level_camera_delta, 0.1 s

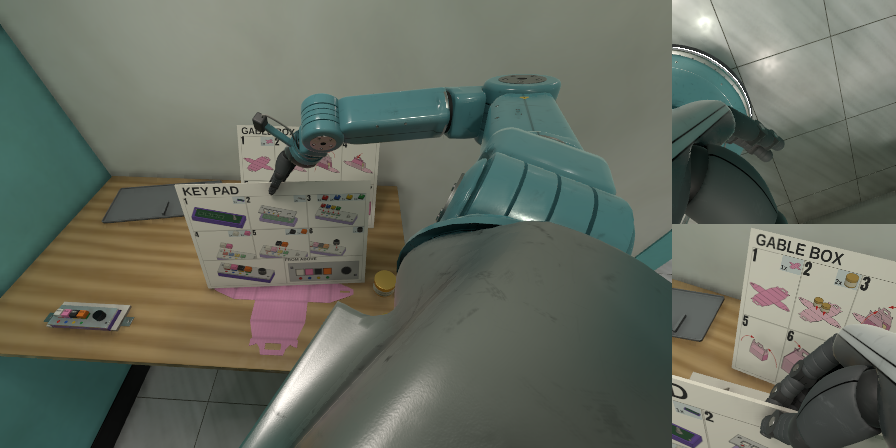R -135 411 476, -54 81 -23, 4 30 95, 0, tips 15 42 124, 22 53 125, 7 55 125. L -284 716 -185, -38 24 89, -12 -97 21, 96, tips 15 12 123, 21 -106 124, 4 -106 125. Base. Head -58 48. Camera 694, 0 74 67, 100 0 0

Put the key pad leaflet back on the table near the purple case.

R499490487505500500501t505536479i497474486m498486492 E501500
